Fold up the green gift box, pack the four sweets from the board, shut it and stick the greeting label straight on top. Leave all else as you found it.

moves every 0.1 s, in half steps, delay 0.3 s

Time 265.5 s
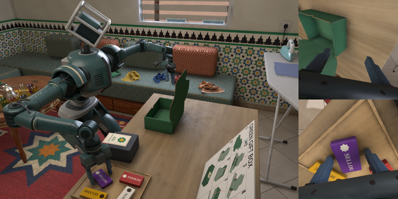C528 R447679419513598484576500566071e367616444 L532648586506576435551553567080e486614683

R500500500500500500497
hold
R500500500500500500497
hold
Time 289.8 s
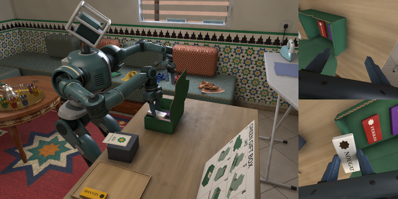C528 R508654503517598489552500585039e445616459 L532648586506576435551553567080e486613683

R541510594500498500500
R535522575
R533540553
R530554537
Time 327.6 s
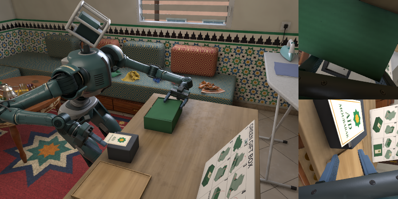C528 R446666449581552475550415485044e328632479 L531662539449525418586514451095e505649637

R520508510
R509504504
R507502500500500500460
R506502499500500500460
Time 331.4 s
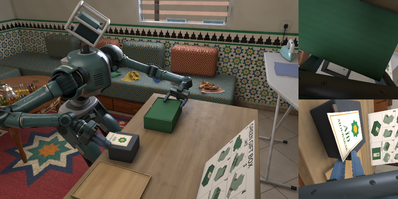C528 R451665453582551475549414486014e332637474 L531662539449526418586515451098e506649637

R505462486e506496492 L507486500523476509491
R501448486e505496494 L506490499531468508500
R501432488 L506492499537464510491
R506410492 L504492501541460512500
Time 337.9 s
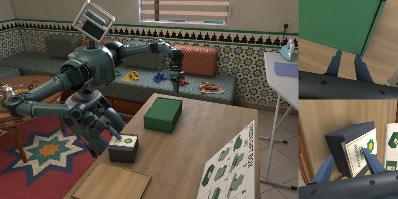C528 R457668463570570486569429486066e344627483 L536646544502598481535517592031e512600626

R500504500
R500504500e502508501
R500506500
R500500500e501496498
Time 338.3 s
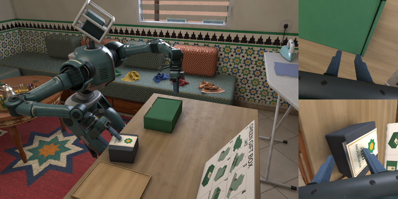C528 R457669463570570486569429486066e344627483 L536646544502598481535517592031e512600626

hold
hold
hold
hold
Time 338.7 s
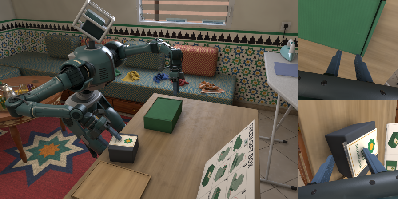C528 R457669463570570486569428486066e344628483 L536646544502598481535517592031e512600626

hold
R498502499500500503500
hold
R497502498
R494504498
R490504500
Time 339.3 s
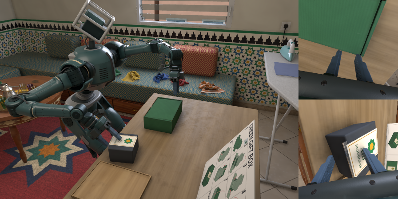C528 R457669463569571486569429486066e345627482 L536646544502598481535517592031e512600626

R486502502
R482502504
R482502504
R482502504
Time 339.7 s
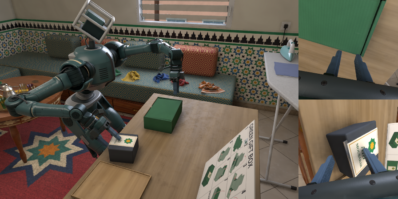C528 R456669463569571486569429486067e344627483 L536646544502598481535517592031e512600626

R482502504
R482502504
R485504504
R488504503
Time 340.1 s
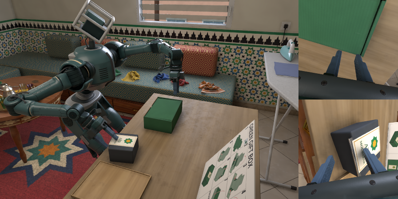C528 R453669463569571486569429486066e341628486 L536646544502598481535517592031e512600626

R490502503
hold
R497504500
hold
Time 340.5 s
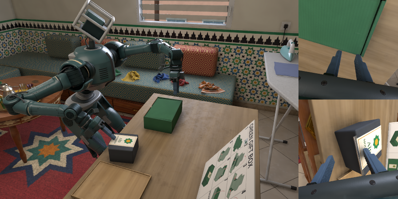C528 R450669464569571486569429486067e338628489 L536646544502598481535517592031e512600626

hold
R496480499
R494460498500498503520e499504502
R498456499496492505500
R504468498493486510500
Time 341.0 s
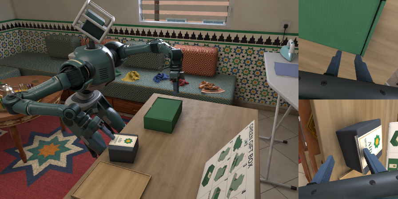C528 R449669464569571486569429486066e338628489 L536646544502598481535517592031e512600626

R510476500488476516500
R513476499482468522500
R516474499477462528500
R517470497475458531500
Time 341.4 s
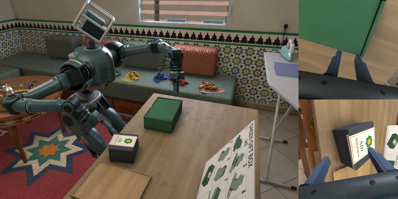C528 R449661464566574488574433494087e339628488 L536646544502598481535517592031e512600626

R517468497475456531500
R515470496476456530500
R515476496480458528500
R515484496484460526500
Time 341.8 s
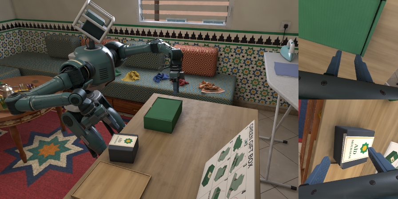C528 R452655463553585493583451526087e348623479 L536646544502598481535517592031e512600626

R514496498487458525500
R516506499491454523500
R516512499494450525500
R517512497493446527500
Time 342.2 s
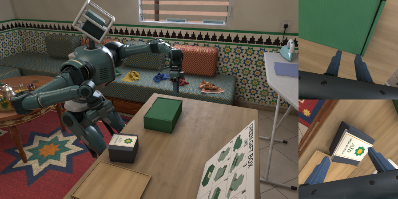C528 R455651462537593494578472557087e360618471 L536646544502598481535517592031e512600626

R517512497493446527500
R515512496493448527500
R515512496494454525500e557484489
R514510495495460521500e550484492
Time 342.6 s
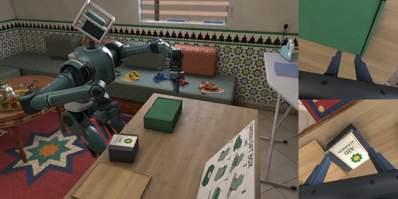C528 R458653462520598500555489583087e372615466 L536646544502598481535517592031e512600626

R511510495497470515500e535488496
R507514497497480510500
R507522497499490504500
R507528497499496502500
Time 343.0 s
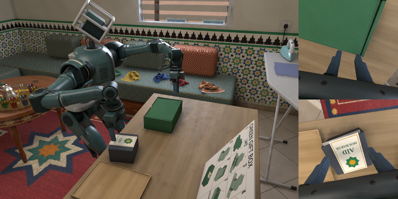C528 R461655461503600500526499596087e384612463 L536646544502598481535517592031e512600626

R506522499
R502510501
hold
hold
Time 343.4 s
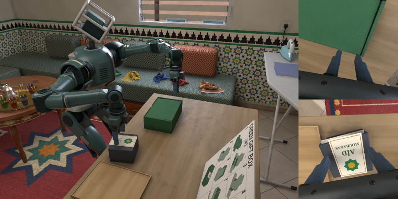C528 R463660461499600500519501598087e388611463 L536646544502598481535517592031e512600626

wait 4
R497500500
hold
hold
hold
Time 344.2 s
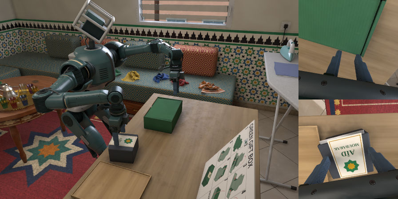C528 R463661461500600499520501598087e388612463 L536646544502598481535517592031e512600626

hold
R500504500
R500508500503500500500
R500510500
R501508498500500500500
R500506500
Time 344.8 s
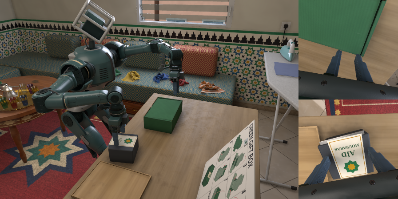C528 R462661461500600500520500598087e388612463 L536646544502598481535517592031e512600626

R500504500
hold
R500502500
R500504500
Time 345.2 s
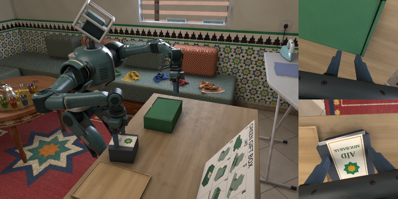C528 R462663461500600500520500598087e388612463 L536646544502598481535517592031e512600626

R500504500
R500504500
R500504500
R500506500
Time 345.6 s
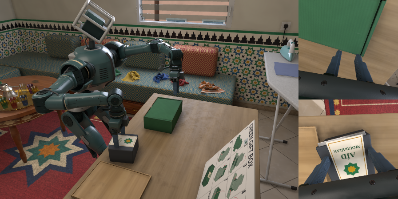C528 R462664461500600500520500598087e388612463 L536646544502598481535517592031e512600626

R500500500
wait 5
R500502500501500498500
R500504500
R500506500
hold
hold
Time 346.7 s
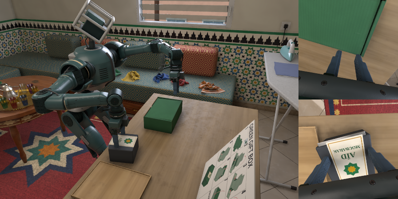C528 R462663461500600500520500598087e387612463 L536646544502598481535517592031e512600626

hold
R501506498499500502500
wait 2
R500508500500500500500
hold
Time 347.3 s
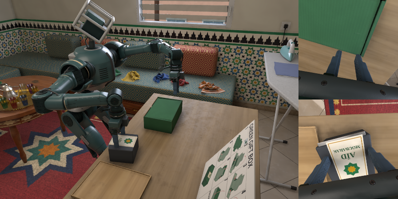C528 R462664461500600500520500598087e387612463 L535646544502598481535517592031e512600626

R500508500500500500494
hold
hold
hold
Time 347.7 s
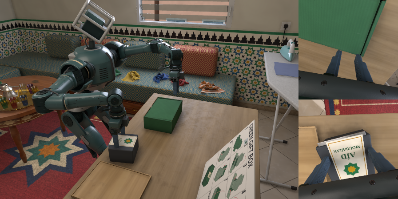C528 R462664461500600500519500598087e388612463 L535646544502598481535517592031e512600626

R500508500500500500495
hold
hold
R500508500500500500494
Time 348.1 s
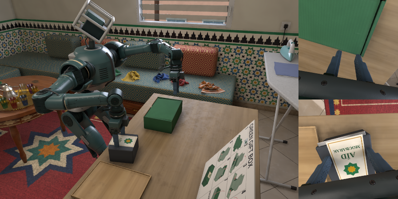C528 R462664461500600500519500598078e388612463 L535646544502598481535517592031e512600626

hold
hold
hold
hold
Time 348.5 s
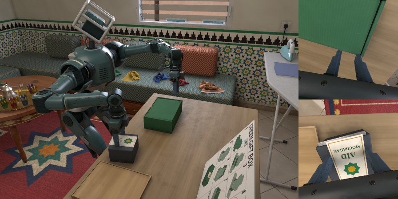C528 R462663461500600500520500598076e387612463 L535646544502598481535517592031e512600626

hold
R500502500499500502519
R503498500
R508496499
R512496497
R512500497
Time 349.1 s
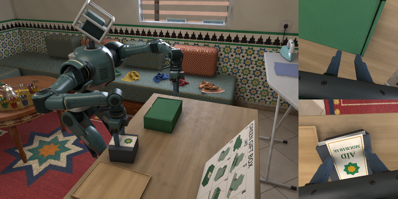C528 R462663461500600500520500598074e388612463 L536646544502598481535517592031e512600626

R511504498
R506506499
R501506498
R500506497
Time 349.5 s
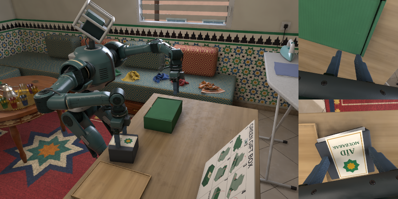C528 R465663460500600500520501598090e390612463 L536646544502598481535517592031e512600626

R499504494
R498504489
R498504486
R497504488
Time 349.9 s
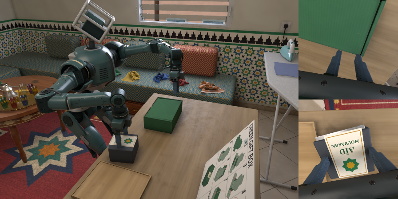C528 R465663460500600500519500598090e391612463 L535646544502598481535517592031e512600626

R497504488
R497504488
R496504485
R496504482
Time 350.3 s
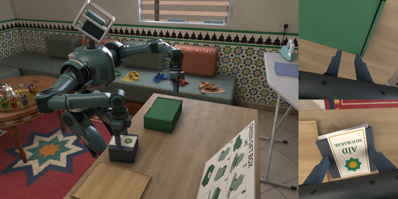C528 R465664459500600500519500598090e390612463 L536646544502598481535517592031e512600626

R496506485
hold
hold
hold
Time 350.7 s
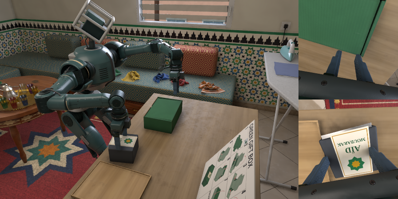C528 R465663457500600500519500598091e390612463 L536646544502598481535517592031e512600626

R492498501499500502493
R484490508
R473490520
R464494526
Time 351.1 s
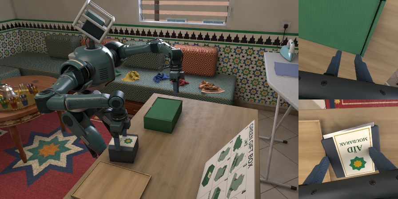C528 R465663456500600501520500598090e390612463 L536646544502598481535517592031e512600626

R460500525
R465502521
R478508514
R491512506
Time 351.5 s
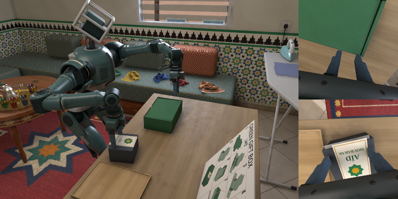C528 R458662460499600500520500598084e385613463 L536646544502598481535517592031e512600626

R499510502
R500506500
R500504500
hold
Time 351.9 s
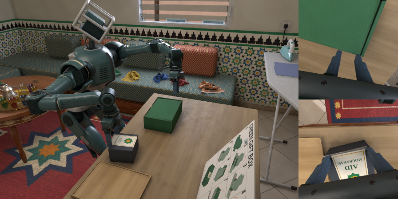C528 R454663462499600500520500598083e380614464 L536646544502598481535517592031e512600626

R500504500500500503497
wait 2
R501504498500500500497
hold
R501504498500500500497
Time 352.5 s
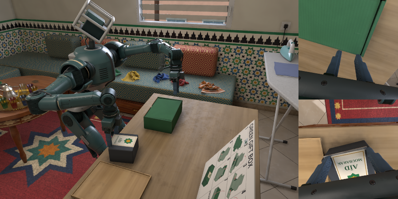C528 R454663463499600500520500598081e380614464 L536646544502598481535517592031e512600626

hold
R500504500
hold
R500504500500500500497
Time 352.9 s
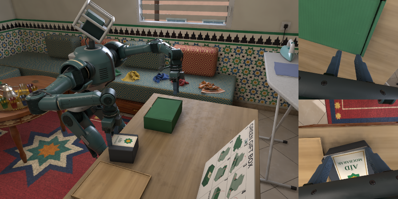C528 R454663462499600500520500598076e380614464 L535646544502598481535517592031e512600626

R500504500500500500508
hold
R500502500
R500500500
R500500500502500501508
R500498500
R500496500500500500497
hold
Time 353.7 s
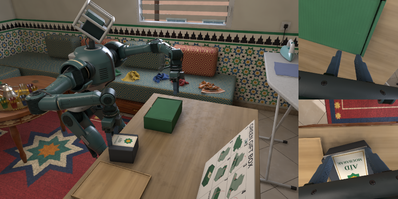C528 R454663462499600500520500598074e380614464 L536646544502598481535517592031e512600626

R500498500500500500497
hold
hold
hold
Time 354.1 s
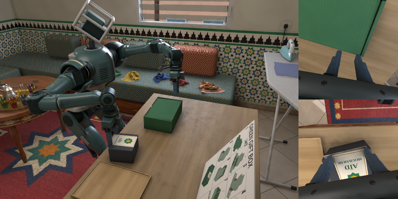C528 R454663462499600501520500598070e380614464 L536646544502598481535517592031e512600626

R500498500
R500496500
R500496500
hold
hold
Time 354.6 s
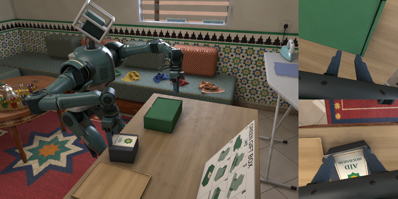C528 R454663462499600501520500598067e380614464 L536646544502598481535517592031e512600626

R497500500500500500516
R494502501
R494504501
R494508501
R497508500
